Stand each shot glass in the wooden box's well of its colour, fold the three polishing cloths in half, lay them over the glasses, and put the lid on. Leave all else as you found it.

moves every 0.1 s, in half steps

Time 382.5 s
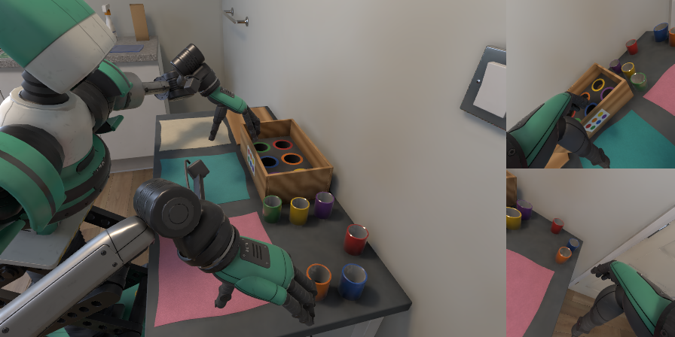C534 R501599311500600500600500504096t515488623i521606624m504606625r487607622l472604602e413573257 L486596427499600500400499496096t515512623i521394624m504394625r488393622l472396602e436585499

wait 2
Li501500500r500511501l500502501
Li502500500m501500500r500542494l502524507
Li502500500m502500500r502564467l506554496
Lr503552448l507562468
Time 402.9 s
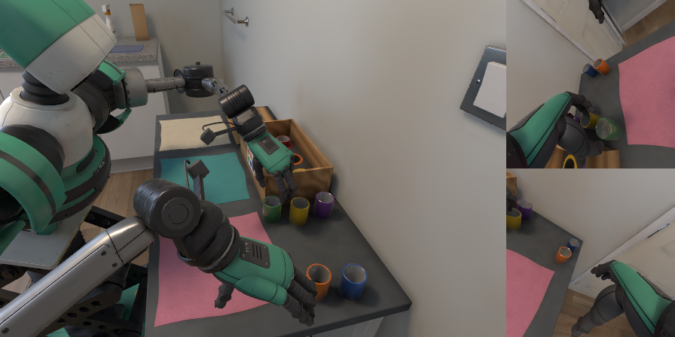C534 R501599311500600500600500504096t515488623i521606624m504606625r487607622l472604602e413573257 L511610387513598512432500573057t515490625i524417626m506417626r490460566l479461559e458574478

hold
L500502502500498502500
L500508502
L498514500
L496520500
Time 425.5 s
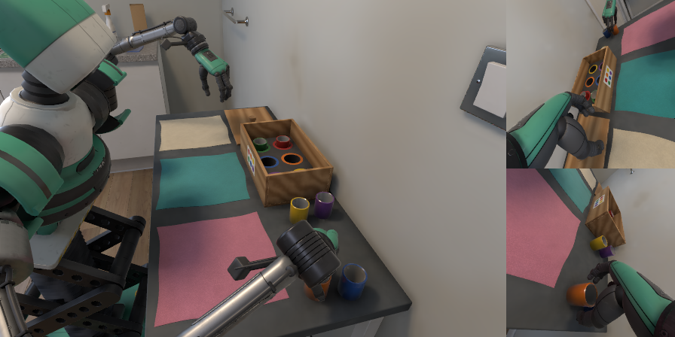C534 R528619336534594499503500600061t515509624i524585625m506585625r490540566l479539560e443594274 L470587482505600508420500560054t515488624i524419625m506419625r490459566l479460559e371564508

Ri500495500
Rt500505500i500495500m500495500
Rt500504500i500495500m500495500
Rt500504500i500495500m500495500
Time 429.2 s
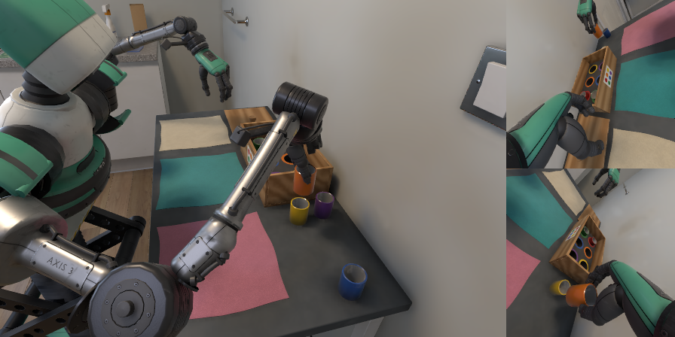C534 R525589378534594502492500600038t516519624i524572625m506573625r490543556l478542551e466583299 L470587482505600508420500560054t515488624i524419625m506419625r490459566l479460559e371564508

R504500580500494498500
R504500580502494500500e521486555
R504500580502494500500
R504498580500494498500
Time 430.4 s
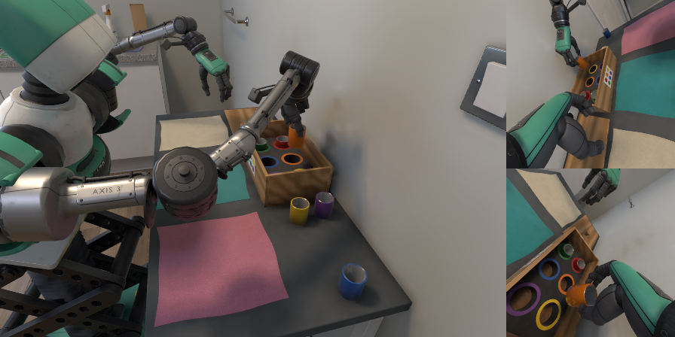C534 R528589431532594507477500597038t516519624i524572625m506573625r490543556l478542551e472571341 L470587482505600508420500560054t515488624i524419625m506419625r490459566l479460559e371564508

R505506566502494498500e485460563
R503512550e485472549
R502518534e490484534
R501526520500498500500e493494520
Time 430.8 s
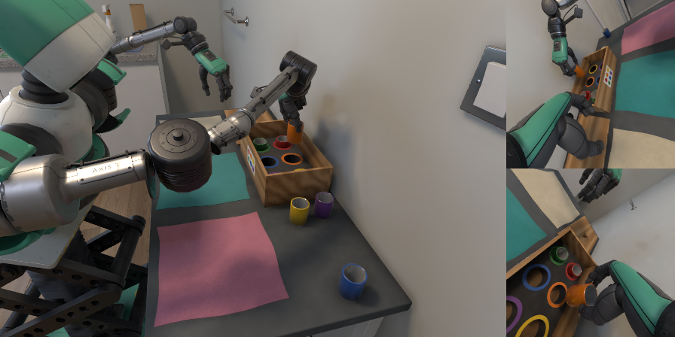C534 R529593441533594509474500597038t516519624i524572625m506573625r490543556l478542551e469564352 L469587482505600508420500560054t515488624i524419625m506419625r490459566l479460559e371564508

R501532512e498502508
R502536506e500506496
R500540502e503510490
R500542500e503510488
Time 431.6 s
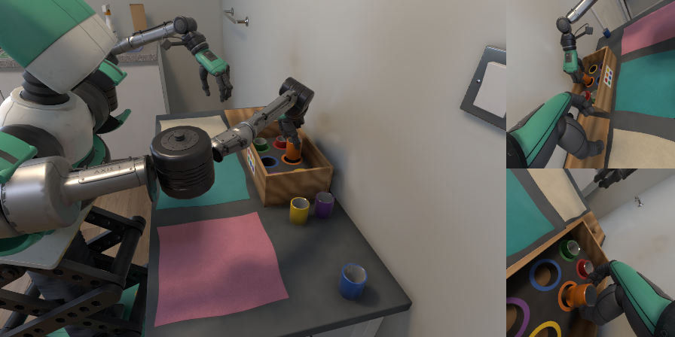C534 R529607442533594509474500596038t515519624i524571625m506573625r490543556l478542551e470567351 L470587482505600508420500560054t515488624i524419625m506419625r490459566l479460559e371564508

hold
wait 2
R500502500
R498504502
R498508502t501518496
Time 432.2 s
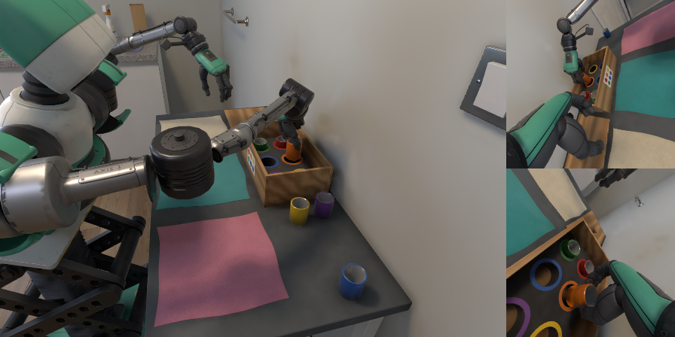C534 R529608442532594509474500596038t514519624i524571625m506573625r490543556l478542551e470567351 L470587482505600508420500560054t515488624i524419625m506419625r490459566l479460559e371564508

R500512502
R500516502
R500518502
R500518500
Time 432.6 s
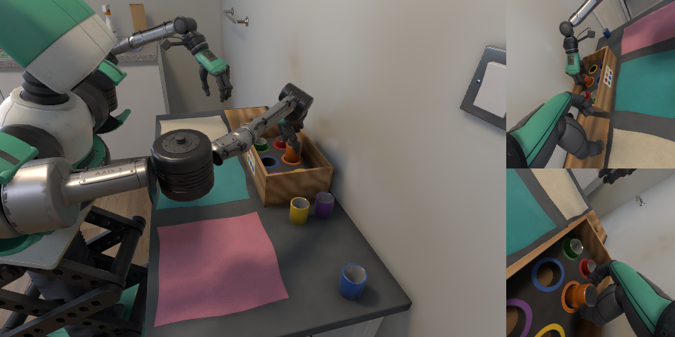C534 R529611443532594509474500596038t514519624i524571625m506573625r490543556l478542551e470569352 L470587482505600508420500560054t515488624i524419625m506419625r490459566l479460559e371564508

R500518498
R498518498
R498518500t502518496
R500516500
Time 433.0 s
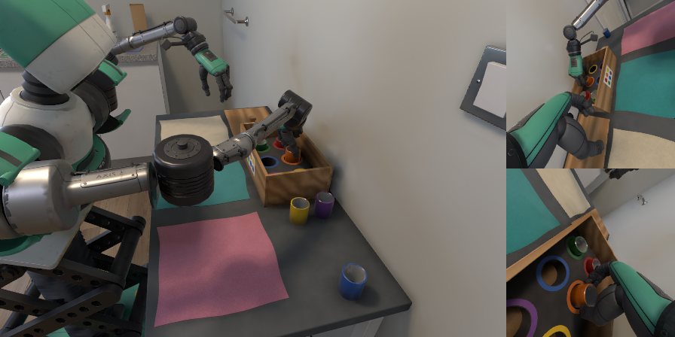C534 R529615443532594509474500596038t515519624i524571625m506573625r490543556l478542551e470571351 L470587482505600508420500560054t515488624i524419625m506419625r490459566l479460559e371564508

R500514500
R500510500
R500506500
hold
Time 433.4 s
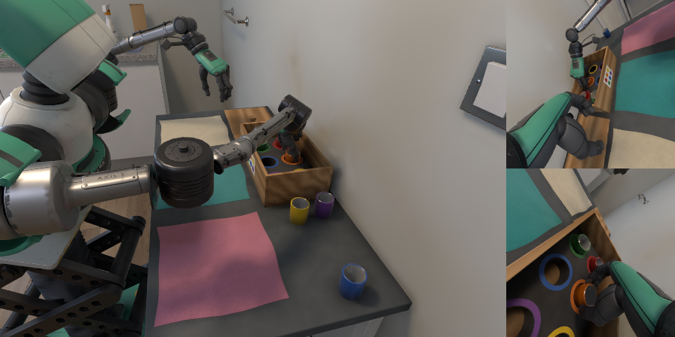C534 R529618443533594509474500596038t515519624i524571625m506573625r490543556l478542551e470572352 L470587482505600508420500560054t515488624i524419625m506419625r490459566l479460559e371564508

R498500500
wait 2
Rt501514498i499493499m500493498
Rt500505500i500498500m500497500
Rt500499500i500501500m500501500
Rt500499500i500501500
Rt500499500i500502500m500502500
Rt500498500i500502500m500502500
Rt500495500i500507500m500506500r500499501l500499501
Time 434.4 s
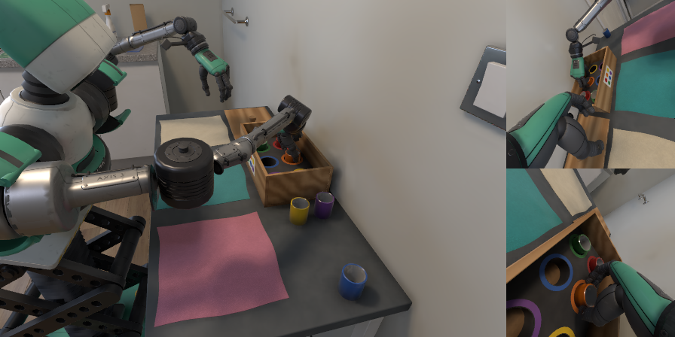C534 R529618443532594509474500596043t515516624i524574625m506575626r490543556l478542551e470572352 L470587482505600508420500560054t515488624i524419625m506419625r490459566l479460559e371564508

Rt500495500i500507500m500506500r500499502
Rt500497500i500506500r500498506l501498505
Rr500499504l501499504
Rr500497505
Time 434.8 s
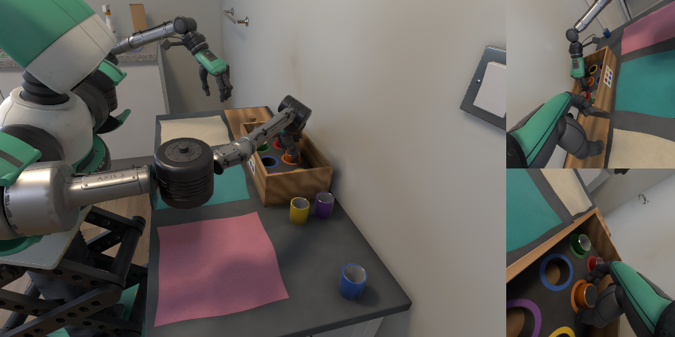C534 R529618443532594509474500596054t515512624i524581625m506581626r490541560l479540555e470572352 L470587482505600508420500560054t515488624i524419625m506419625r490459566l479460559e371564508

Rr500498504l501499503
hold
Rl500499503
Rr500501501
R500498500t500498500i500503500m500503500r500501501
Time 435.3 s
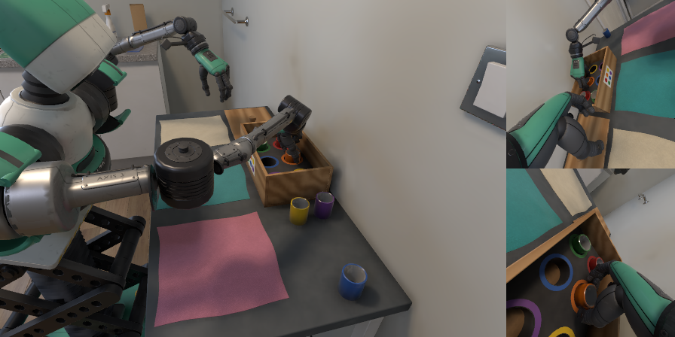C534 R529618443533594509474500596054t515512624i524581625m506581626r490539565l479538558e470572352 L470587482505600508420500560054t515488624i524419625m506419625r490459566l479460559e371564508

R500492500t500497500r500501501l500501501
R500484500r500501501
R498472500
R498462500
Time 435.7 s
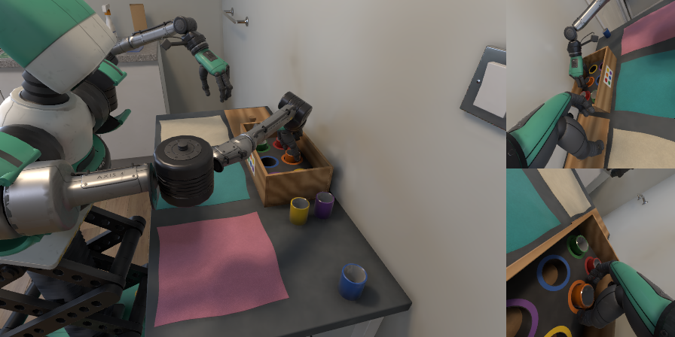C534 R529615443532594509474500596060t515509624i524584625m506584626r490540566l478539559e470571352 L470587482505600508420500560054t515488624i524419625m506419625r490459566l479460559e371564508

R498452498
R498446498
R496438498e498464500
R496432496e496460498
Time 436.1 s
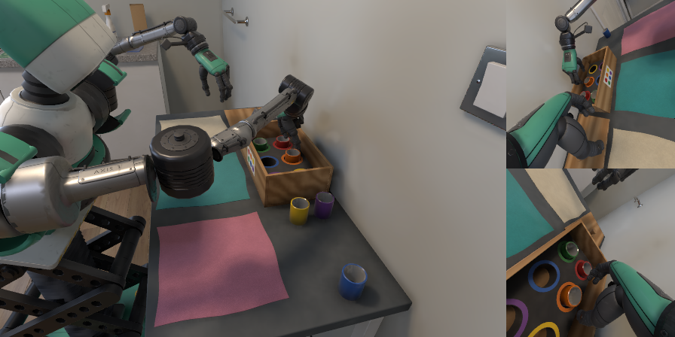C534 R529604443532594509474500596060t515509624i524584625m506584626r490541566l478539559e470565352 L470587482505600508420500560054t515488624i524419625m506419625r490459566l479460559e371564508

R499438482500502500500
R502450466500504502500
R507470446500506502500
R510486432500508504500
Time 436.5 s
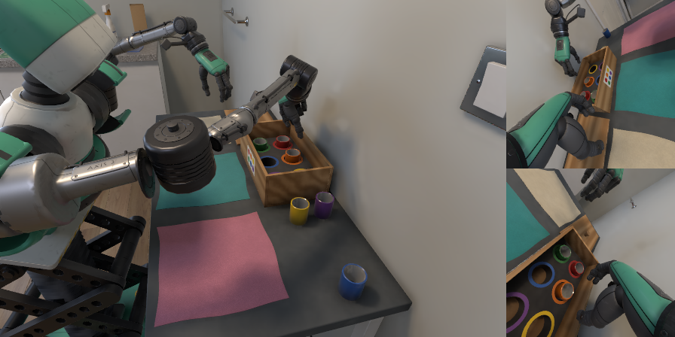C534 R529593436532594508476500597060t515509624i524584625m506584626r490541566l478539559e471560345 L470587482505600508420500560054t515488624i524419625m506419625r490459566l479460559e371564508

R512498423500508506500
R514500421500508506500e506500428
R514502421500510506500e504498432
R514500421500510504500e500500432
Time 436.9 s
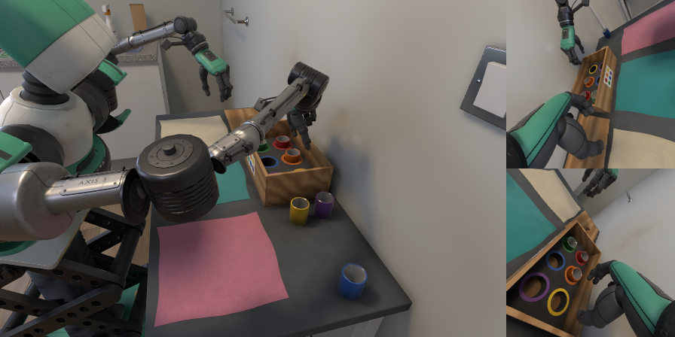C534 R532593420529595506483499598060t515509624i524584625m506584626r490541566l478539559e473560330 L470587482506600508420500560054t515488624i524419625m506419625r490459566l479460559e371564508

R514502419500508504500e497504434
R514502419500508506500
R514500419500510506500
R514500421500510506500
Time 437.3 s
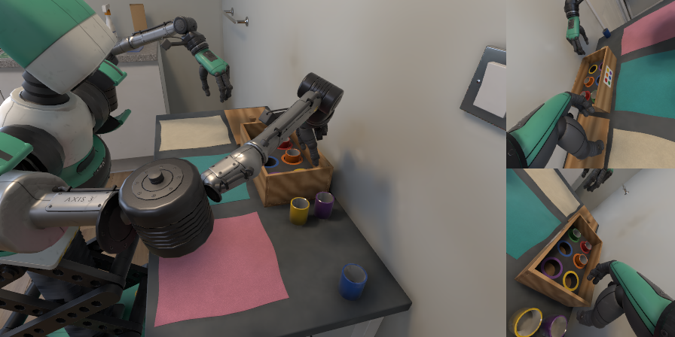C534 R535594403527596504489498599060t515509624i524584625m506584626r490541566l478539559e472561316 L470587482505600508420500560054t515488624i524419625m506419625r490459566l479460559e371564508

R512500419500510504500
R512500419500508504500e489500451
R514500419498508506500e484498455
R514500421498510506500e486500459
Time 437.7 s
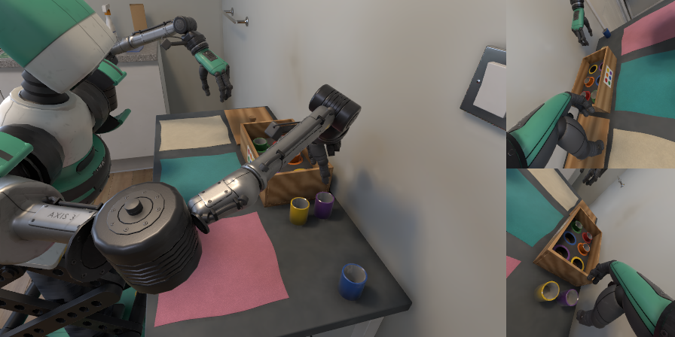C534 R537594385524597502496499600060t515509624i524584625m506584626r490541566l478539559e469562306 L470587482506600508420500560054t515488624i524419625m506419625r490459566l479460559e371564508

R514504421500510506500e486504459
R514502419500508504500e484504461
R514500419500508504500e484502465
R514500419500510504500
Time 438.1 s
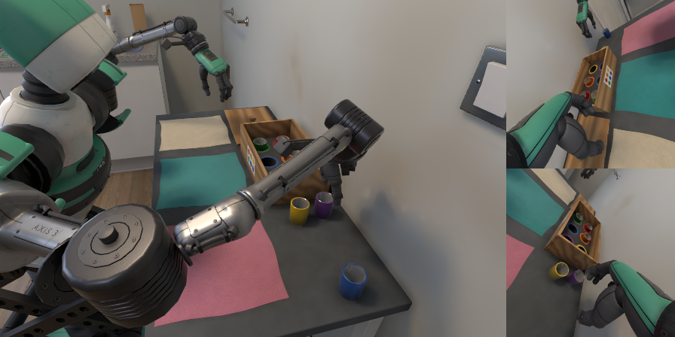C534 R540594368521598501502498600060t515509624i524584625m506584626r490541566l478539559e466563297 L470587482506600508420500560054t515488624i524419625m506419625r490459566l479460559e371564508

R514502419500510506500
R514500421500510506500
R514500421498508504500
R514502421498508504500
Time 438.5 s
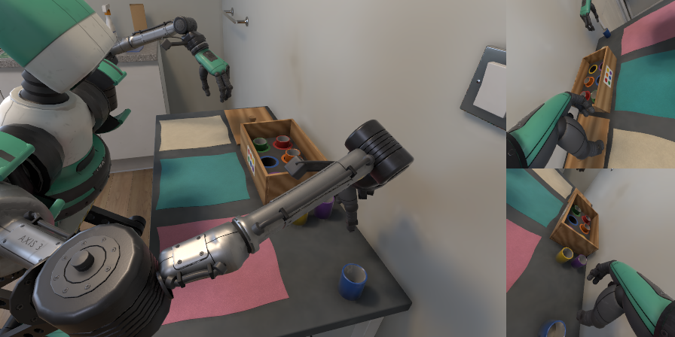C534 R543595351517599499509499600060t515509624i524584625m506584626r490541566l478539559e463564292 L470587482505600508420500560054t515488624i524419625m506419625r490459566l479460559e371564508

R512504427500508504500e489496481
R509510436500508504500
R508516454
R505524472500504502500
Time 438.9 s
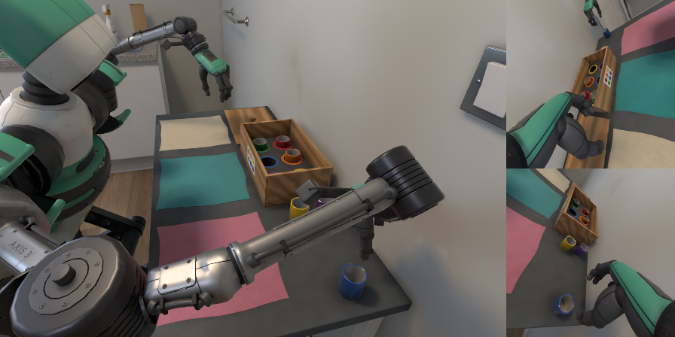C534 R545597338515599499514499599060t515509624i524584625m506584626r490541566l478539559e461564288 L470587482505600508420500560054t515488624i524419625m506419625r490459566l479460559e371564508

R503532486
R500538492
R500542496
R500540498
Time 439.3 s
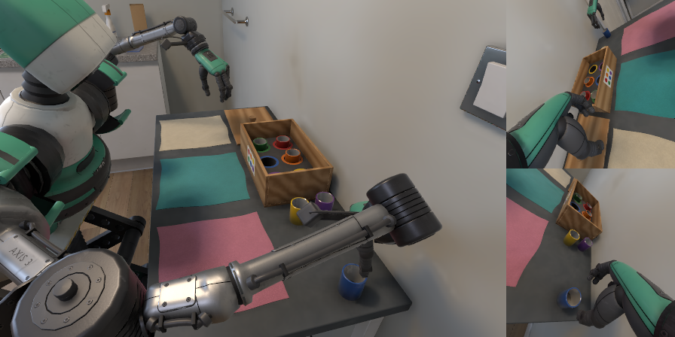C534 R546604336514599499515499599060t515509624i524584625m506584626r490541566l478539559e460568287 L470587482505600508420500560054t515488624i524419625m506419625r490459566l479460559e371564508

R500532500
R500520500
R500510502
hold
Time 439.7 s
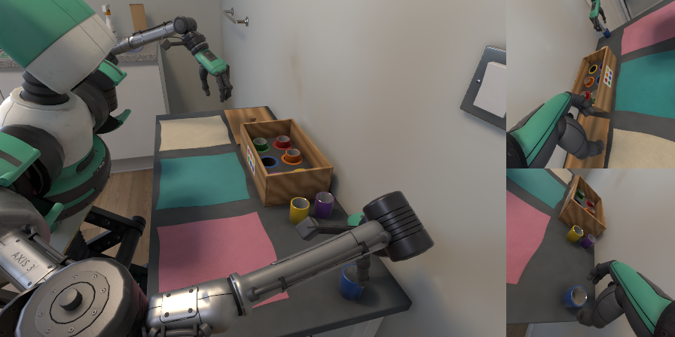C534 R546610336514599499515499599060t515509624i524584625m506584626r490541566l478539559e460570287 L470587482505600508420500560054t515488624i524419625m506419625r490459566l479460559e371564508

hold
R498498500
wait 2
R500502500
R500506500498500500500
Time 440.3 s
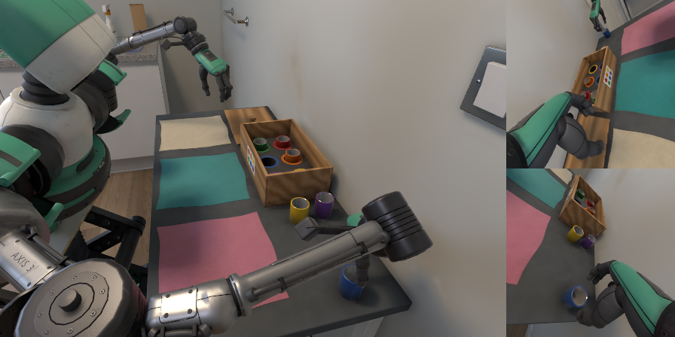C534 R546610336514599498515499599060t515509624i524584625m506584626r490541566l478539559e460570287 L470587482505600508420500560054t515488624i524419625m506419625r490459566l479460559e371564508

R500514500
R500520502
R500526502
R500530500
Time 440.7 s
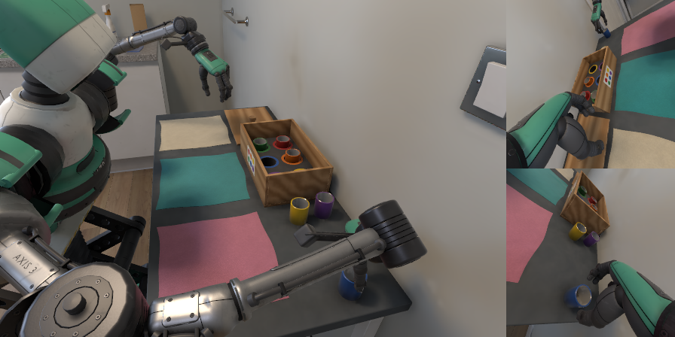C534 R546615336514599498515500599060t515509624i524584625m506584626r490541566l478539559e460572287 L470587482505600508420500560054t515488624i524419625m506419625r490459566l479460559e371564508

R500528500e500504500
R500524500
R500514500
R498512500
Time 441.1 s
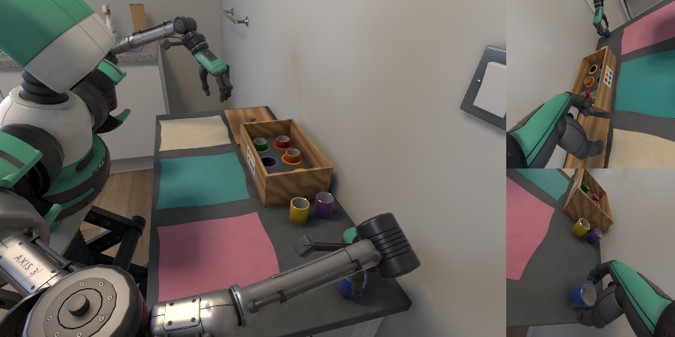C534 R546619336514599498515500599060t515509624i524584625m506584626r490541566l478539559e460573287 L470587482505600508420500560054t515488624i524419625m506419625r490459566l479460559e371564508

hold
hold
hold
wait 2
Rt500505500i500495500m500495500
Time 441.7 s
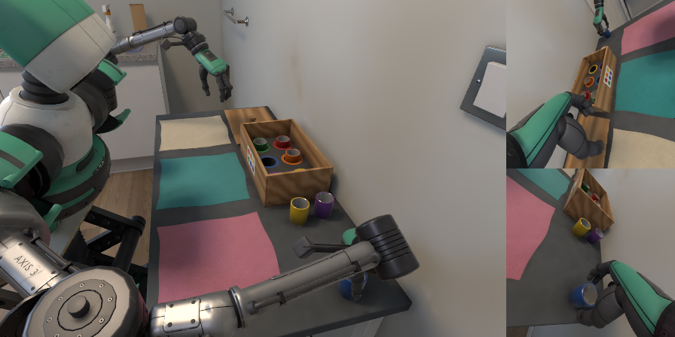C534 R546620336514599498515500599060t515509624i524584625m506584626r490541566l478539559e460573286 L470587482505600508420500560054t515488624i524419625m506419625r490459566l479460559e371564508

hold
Rt500505500i500495500m500495500
Rt500504500i500495500m500494500
Rt500504500i500495500m500495500
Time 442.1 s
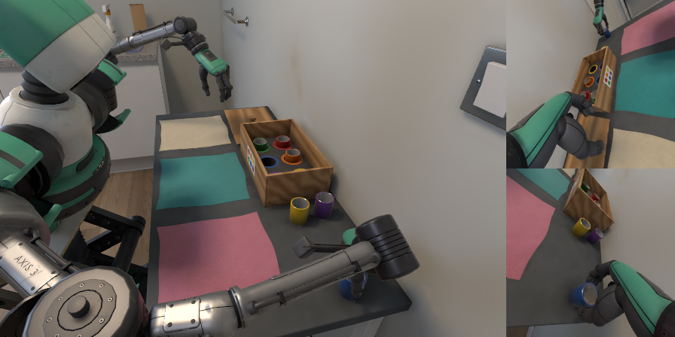C534 R546620336514599498515500599047t515515624i524577626m506577626r490541566l478539559e460573286 L470587482505600508420500560054t515488624i524419625m506419625r490459566l479460559e371564508

Rt500504500i500495500m500494500
Rt500504500i500494500m500494500
Rt500504500i500495500m500499500
Rt500499500i500494500
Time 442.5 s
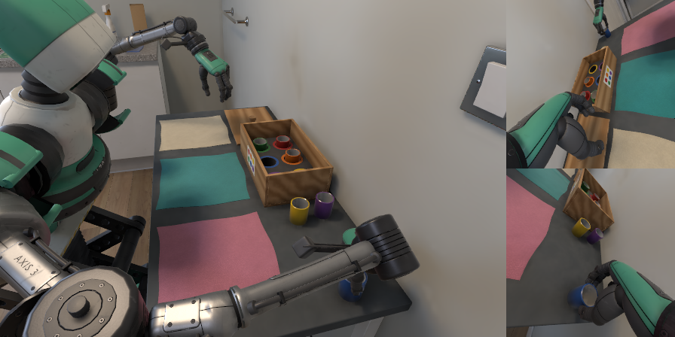C534 R546619336514599498515500599041t515517625i524572626m506574626r490541566l478539559e460573287 L470587482505600508420500560054t515488624i524419625m506419625r490459566l479460559e371564508

Rt500506499i499498499m500496498
Rt501513498i499495499m500492498r500500497l501500498
Rt501512498i499497499m500494498
Rt501512498i500495499r500500497l501500497
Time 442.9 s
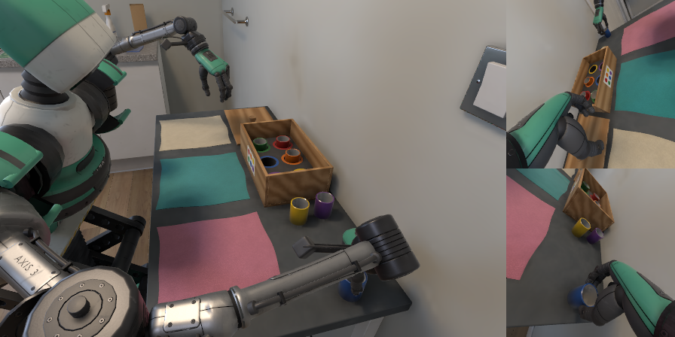C534 R546620336514599498515500599039t515518624i524572625m506573625r490540563l479539557e460573287 L470587482505600508420500560054t515488624i524419625m506419625r490459566l479460559e371564508

Rt501513498m500494499r500500497
Rr500500497l501500498
Ri499495499r500500497l500500498
Rm500494498r500500497l500500498
R500496500
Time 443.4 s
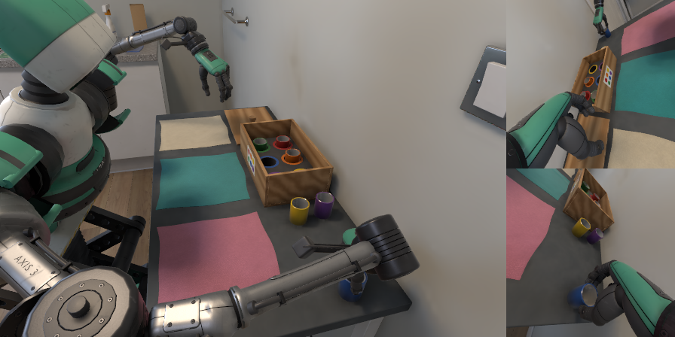C534 R546619336514599498515500599039t515518624i524572625m506573626r490540560l479540555e460573286 L470587482505600508420500560054t515488624i524419625m506419625r490459566l479460559e371564508

R500490500i499494499m500493498r500501497l500501498
R500478500l500501498
R500464502t500514498l500501498
R498456508r499501499
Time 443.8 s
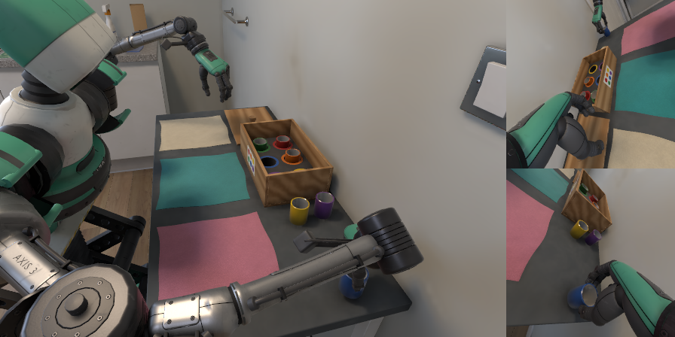C534 R546616336514599498515500599039t515518624i524572625m506573625r490541557l479541552e460572287 L470587482505600508420500560054t515488624i524419625m506419625r490459566l479460559e371564508

R495452518t501516497i499493498m500492497l500501499
R492448530500498502500t501517496i499492498m500491497r499501499
R490442542r500501499l500501499
R489438548500498500500e509470515
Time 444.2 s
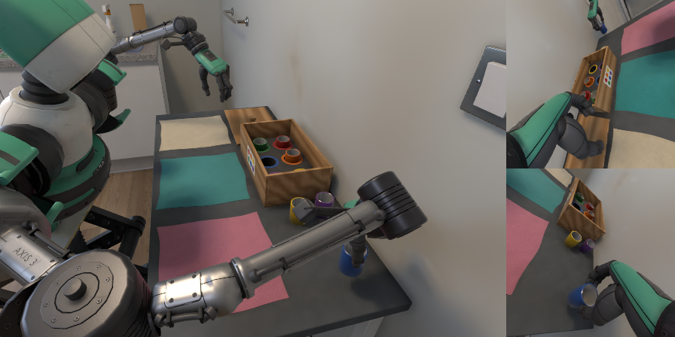C534 R545605342513599498515500599039t515518624i524571625m506572625r490542556l478542551e461568288 L470587482505600508420500560054t515488624i524419625m506419625r490459566l479460559e371564508

R487438551500498500500t501517497e509468517
R487440553500498500500e511472521
R485446557500496500500e509476522
R483458561e509480522
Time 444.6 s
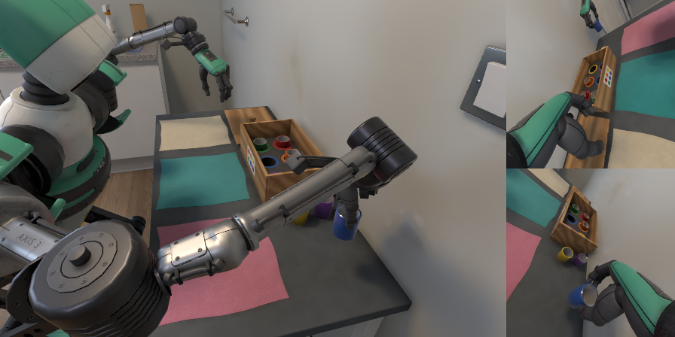C534 R542593353514599498513501599039t515518624i524571625m506572625r490542556l478542551e463562293 L470587482505600508420500560054t515488624i524419625m506419625r490459566l479460559e371564508

R479468565500496500500e507484520
R476482569500496500500e509490520
R474490573500496500500e511494523
R474496575500496500500e509496522
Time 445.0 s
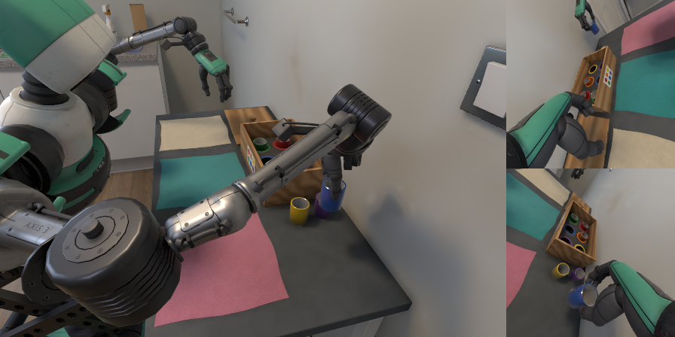C534 R537589367514599498510501599039t515518624i524571625m506572625r490542556l478542551e465559297 L470587482505600508420500560054t515488624i524419625m506419625r490459566l479460559e371564508

R472498577502494500500e511494527
R470500577502494500500
R470500575500496500500
R472500577500496500500
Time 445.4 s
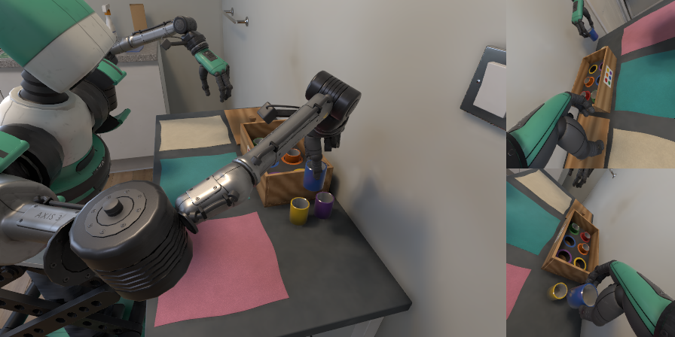C534 R531588384514599499506501600039t515518624i524571625m506572625r490542556l478542551e468558303 L470587482505600508420500560054t515488624i524419625m506419625r490459566l479460559e371564508

R472498577500494500500
R472498577e510492539
R472498577502496500500e510486543
R470500577502496500500
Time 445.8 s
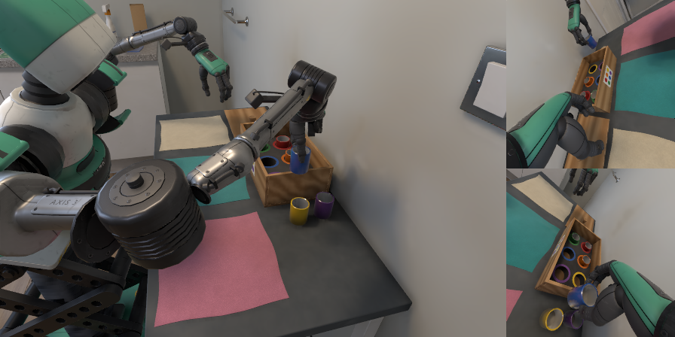C534 R525589400513599499503501600039t515518624i524571625m506572625r490542556l478542551e470557312 L470587482505600508420500560054t515488624i524419625m506419625r490459566l479460559e371564508

R472498577500494498500
R470500575
R472498577500496500500
R472498577502494500500
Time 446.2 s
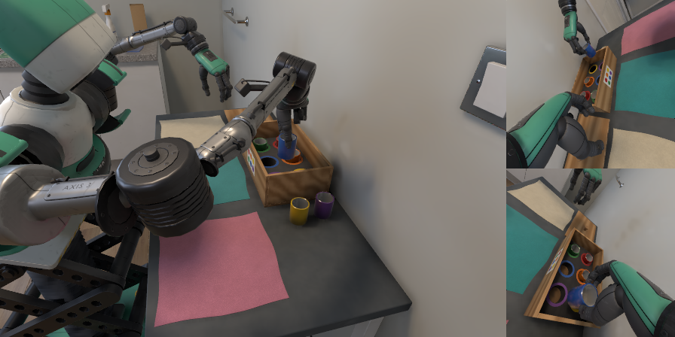C534 R520588416514599499500501600039t515518624i524571625m506572625r490542556l478542551e472556323 L470587482505600508420500560054t515488624i524419625m506419625r490459566l479460559e371564508

R472500577e501492558
R472500573500496500500e497488558
R472502569500496500500
R477512557500496500500
